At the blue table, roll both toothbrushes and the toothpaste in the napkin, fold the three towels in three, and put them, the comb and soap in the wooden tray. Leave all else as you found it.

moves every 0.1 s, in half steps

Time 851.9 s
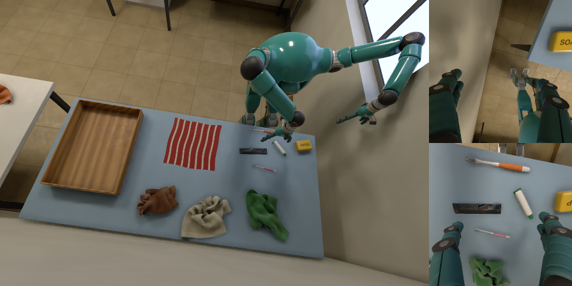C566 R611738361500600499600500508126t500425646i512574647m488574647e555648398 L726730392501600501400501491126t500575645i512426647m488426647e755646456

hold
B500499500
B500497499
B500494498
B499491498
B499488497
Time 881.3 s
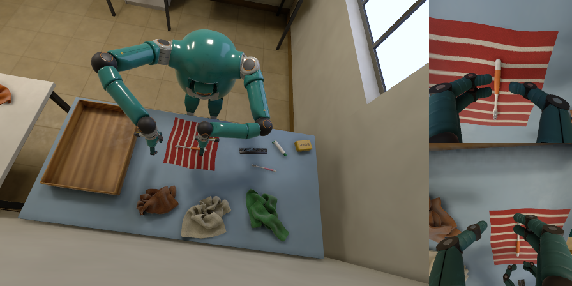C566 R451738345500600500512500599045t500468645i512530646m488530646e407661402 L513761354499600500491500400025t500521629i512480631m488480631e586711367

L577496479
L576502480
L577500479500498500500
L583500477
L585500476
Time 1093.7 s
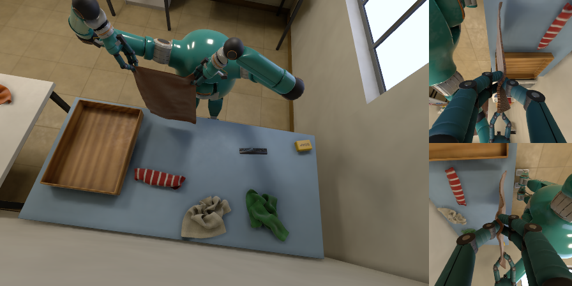C566 R434660401534593491512505599000t500494646i512503646m488504648e381661444 L496669394441581503488495401000t500506646i512497646m488496647e597654382

R499500498 L500500500
hold
hold
hold
hold
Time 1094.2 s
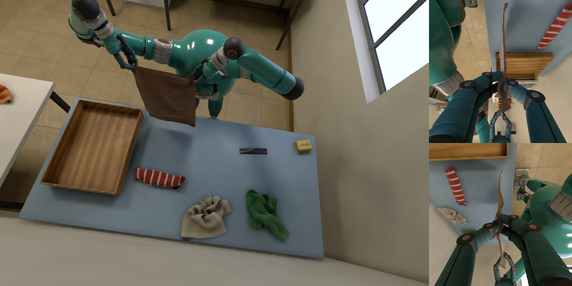C566 R434660401534594491512505599000t500494646i512503646m488504648e381661444 L496669394441581503488495401000t500506646i512497646m488496647e597654382

hold
hold
hold
hold
hold
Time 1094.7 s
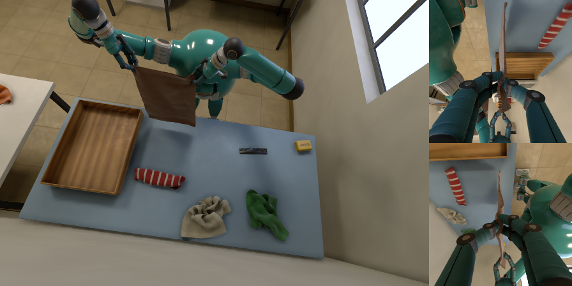C566 R434660401534594491512505599000t500494646i512503646m488504648e381661444 L496669394441581503488495401000t500506646i512497646m488496647e597654382

hold
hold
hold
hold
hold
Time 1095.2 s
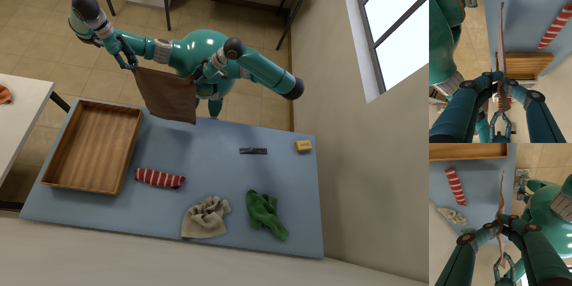C566 R434660401534594491512505599000t500494646i512503646m488504648e381661444 L496669394441581503488495401000t500506646i512497646m488496647e597654382

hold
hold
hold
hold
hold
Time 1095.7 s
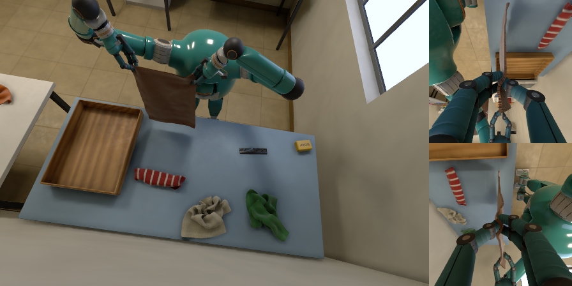C566 R434660401534594491512505599000t500494646i512503646m488504648e381661444 L496669394441581503488495401000t500506646i512497646m488496647e597654382

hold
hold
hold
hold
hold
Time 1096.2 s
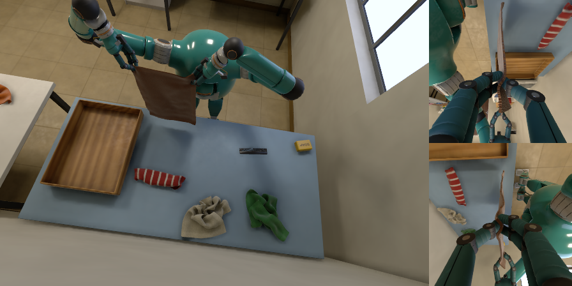C566 R434660401534594491512505599000t500494646i512503646m488504648e381661444 L496669394441581503488495401000t500506646i512497646m488496647e597654382

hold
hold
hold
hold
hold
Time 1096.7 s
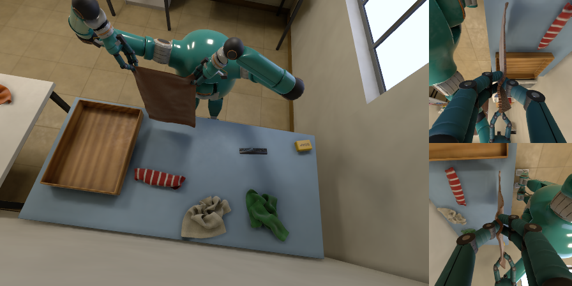C566 R434660401534594491512505599000t500494646i512503646m488504648e381661444 L496669394441581503488495401000t500506646i512497646m488496647e597654382

R500508506501500497500 L500508506501500502500
R501516510 L501516510
R500518513 L502518512501500502500
R502518512501500497500 L502518512
R502518512 L502520512503500501500
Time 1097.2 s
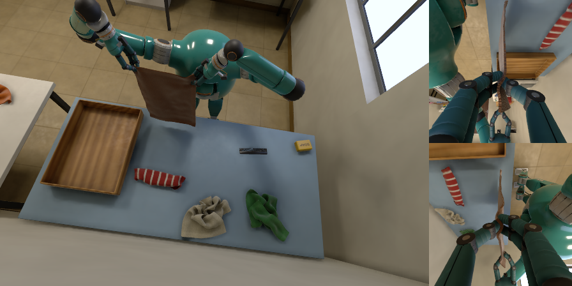C566 R434664404536593492512504599000t500494646i512503646m488504648e379663448 L497673397440580503488495401000t500506646i512497646m488496647e599655382

R500518513 L502520512
R500518513499500498500 L504518511501500502500
R502518512 L502518512501500502500
R502518512501500497500 L502518512
R501516510 L501518510503500501500
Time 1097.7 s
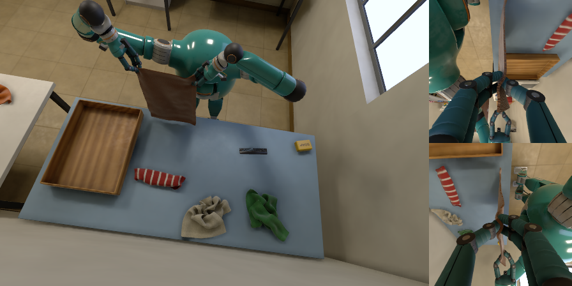C566 R435669407537593492512504599000t500494646i512503646m488504648e377666453 L497678400439579504488496401000t500506646i512497646m488496647e601657382

R500510506 L500510506
hold
hold
R498500494 L499502492
R494506460 L494506458
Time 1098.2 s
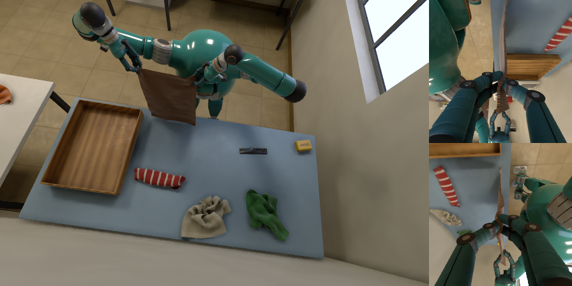C566 R435671407538592492512504599000t500494646i512503646m488504648e377667454 L497680401438579505488497401000t500506646i512497646m488496647e602658381

R489514421 L489512421
R487524403 L488522405498500501500
R488530405497500503500 L486530405496500501500
R488540413496500506500 L486538412
R488550419498500505500e508500463 L486548418
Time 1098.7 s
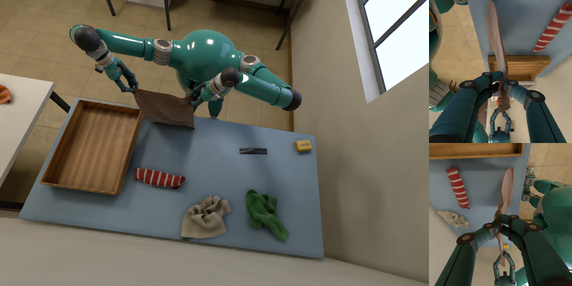C566 R432678384536593492512504599000t500494646i512503646m488504648e379666441 L494687377438579504488496401000t500506646i512497646m488496647e600667376

R490554429499500504500 L488554430498500501500
R494554441498500507500 L492554441497500499500e498526488
R494556447499502509500 L491554446e497522492
R493554450498502507500e503506484 L492554448e494528489
R494554447498500507500e507506472 L491554446497498499500
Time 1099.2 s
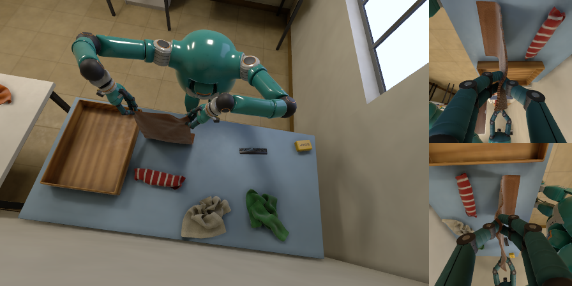C566 R429694367530595491512505599000t500494646i512503646m488504648e381667433 L492703360439579504487495401000t500506645i512497646m488496647e598676372

R493552445498500507500 L491552446
R493558445498502507500 L491556446497500499500
R494554447498502507500 L491554446
R494554447499500509500 L491554446
R494556447499500509500 L493554445497498499500
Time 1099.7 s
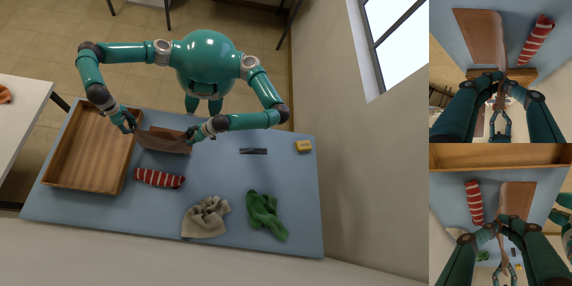C566 R428709352523597491512507599000t500494646i512503646m488504648e384671422 L490718345440580502487493401000t500506645i512497646m488496647e594685369

R493556445498502507500 L491554446
R491556446498502507500 L491554446
R492556448498500507500 L491554446497500499500
R495552451498500507500e521512463 L493552450
R498532469 L496532470
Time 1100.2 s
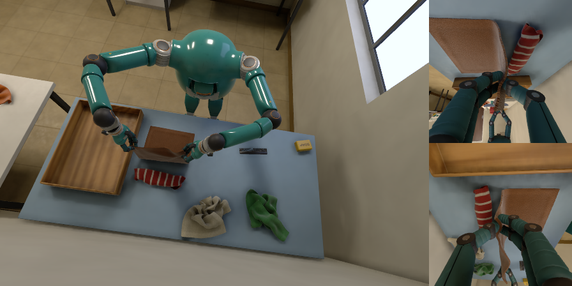C566 R426725337517598490512508599000t500494646i512503646m488504648e390676412 L488733330441581501488492401000t500506645i512497646m488496647e587693366

L499510490
hold
hold
L500498500498500501500
R499500498
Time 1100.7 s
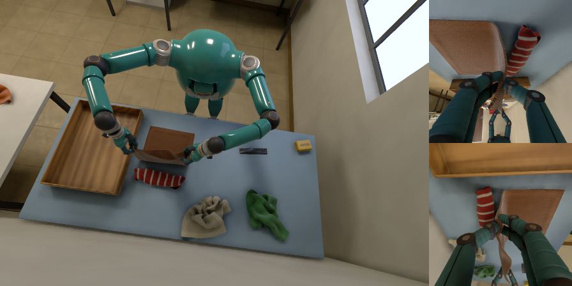C566 R426726336516598490512509599000t500494646i512503646m488504648e390676411 L488735329441580500488492401000t500506645i512497646m488496647e587694366

hold
hold
hold
hold
hold
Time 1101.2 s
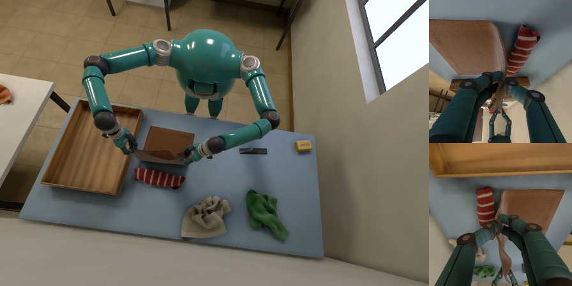C566 R426725335516598489512509599000t500494646i512503646m488504648e390676411 L488734329441580500488491401000t500506645i512497646m488496647e587694366

hold
hold
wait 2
R499502498501500502500 L499502498
R499512492 L499512490
R498522482501500502500 L497524480
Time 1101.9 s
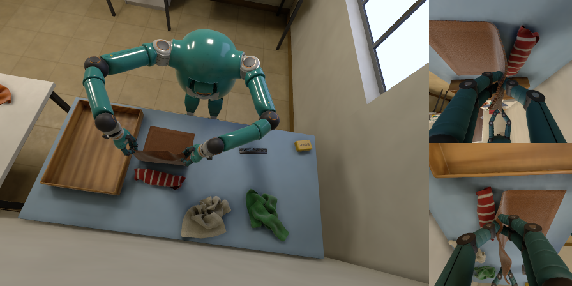C566 R425727334515598490512508599000t500494646i512503646m488504648e391677410 L488736327441580500488491401000t500506645i512497646m488496647e586694366

R498532475501500504500 L496532472
R497536473 L496536470
R496536478499500503500 L496538476
R497536486499500503500 L497534484
R500536500497502503500 L499530496496498501500
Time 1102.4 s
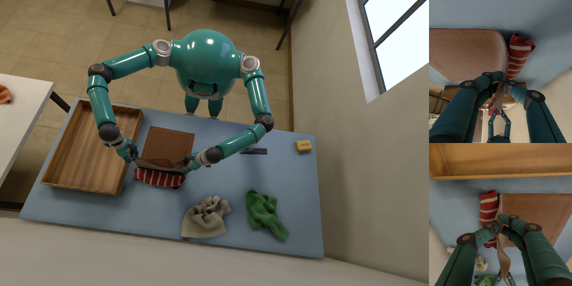C566 R425737329513599490512508599000t500494646i512503646m488504648e394681405 L487746321440580500488491401000t500506645i512497646m488496647e582700365

R502536512493502505500 L502528506494498500500
R502536525491500505500 L503524514492500501500
R505538532493500505500 L503524516492500501500
R506538534493500505500e478500529 L504528518494500500500
R505540532493500505500e480498528 L503528520494500502500
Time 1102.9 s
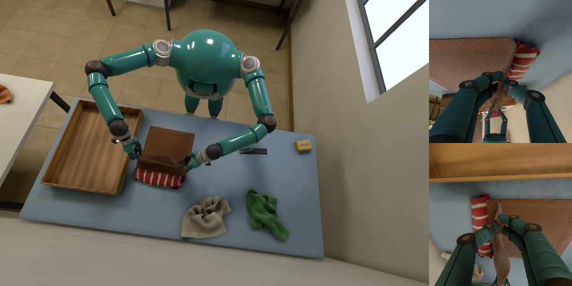C566 R426748336508598483512516598000t500494646i512503646m488504648e388683411 L488753325440580494488484402000t500506645i512497646m488496647e586703366

R505540532494500502500 L503530520492500503500
R504544530496500501500 L503534520
R504546528496500501500 L503534520494500500500
R504550528494500500500 L505538520494500500500
R504548528494502500500 L505538520494500502500
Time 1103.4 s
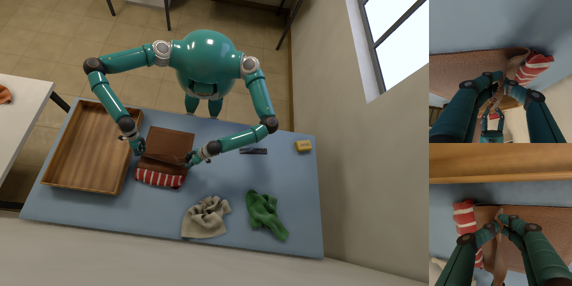C566 R427760344507597477512522597000t500494646i512503646m488504648e383686417 L488763331439579490488478403000t500506645i512497646m488496647e591707367

R503544527494502502500 L502536518496500501500
R504538522494500502500 L502530516496500499500
R502530516496500501500 L500524513494500500500
R501516510498500501500 L500512506
L501504504
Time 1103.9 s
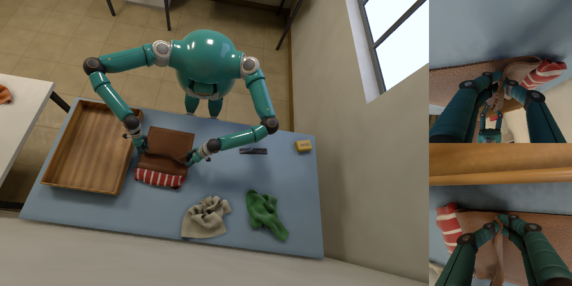C566 R427768348506596474512525596000t500494646i512503646m488504648e381689420 L489769334439578486489474404000t500506645i512497646m488496647e593710368

Le500492500
hold
hold
L500502500
hold
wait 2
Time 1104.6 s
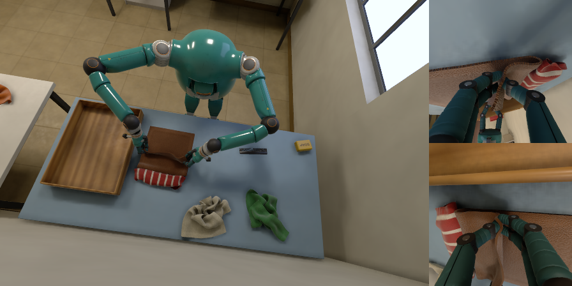C566 R427768348506596474512525596000t500494646i512503646m488504648e381688420 L489769334439578486489474404000t500506645i512497646m488496647e593709368

R499500503504500501500 L501500504506500498500
R500502506508500499500 L501502508509500495500
R502502506510500499500 L499502509511500494500
R501502508510500499500t500526484i500481489m500477487 L499502509511500494500t500475484i500519489m500520488
R501500508508500499500t500514491i500492495m500489493 L501500508509500495500t500487491i500508494m500509494
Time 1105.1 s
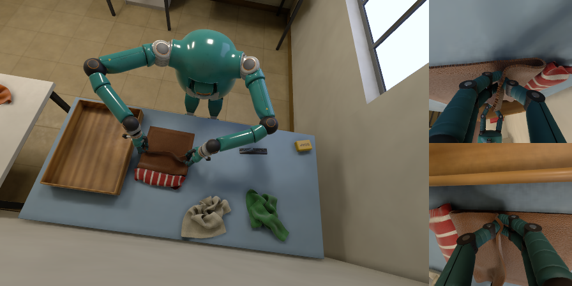C566 R427768350506598481512518598000t500494646i512503646m488504648e382689419 L489770336442581492488482402000t500506645i512497646m488496647e591709368

R500500506508500499500t500490498i500514499m500512498 L503500508505500496500t500510498i500486499m500487499
R502500506507500502500t500473500i500528500m500521499 L502500506505498496500t500527500i500472500m500476500
R502500506505500502500t500469500i500530500m500529499 L502500506505498496500t500530501i500471501m500472500
R500500506506500500500t500477501i500522501m500524500 L500500506505500496500i500478501m500477500
R500500506506500500500t500491500i500510500m500513500 L500500506506500498500t500509500i500490500m500488500
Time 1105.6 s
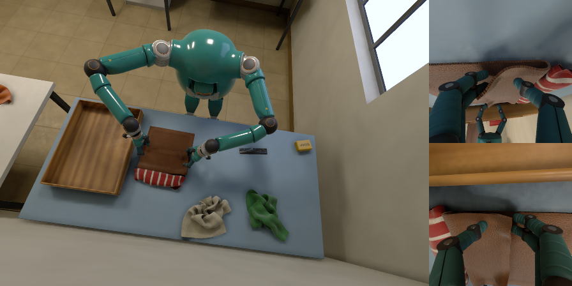C566 R428768352506599487512512599048t500466645i512532646m488530646e383689417 L489770338445583496488488401047t500534645i512469646m488470646e590708367

R502500506504500501500t500499500i500503500 L500500506506500498500t500502500m500496500
R502500506506500500500 L502500506505500496500i500499500
R501500508506500500500 L501498508505500496500t500499500
R501498508504500501500i500499500 L501498510505500496500
R501498510506500500500 L500498511504500494500
